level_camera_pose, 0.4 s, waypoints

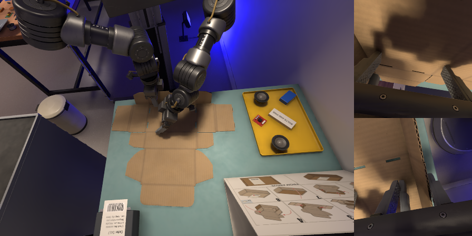R -147 623 453, 0 100 -1, 4 1 100, 49. L -133 654 366, -58 81 2, -4 0 -100, 109. Base. Camera 1522, -8 87 49, 100 9 0
R463656363500600499504501600049 L467663341442581502496500400109 B500500500

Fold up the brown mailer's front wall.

R463657364500600498504502600008 L467665342443582503495500400110
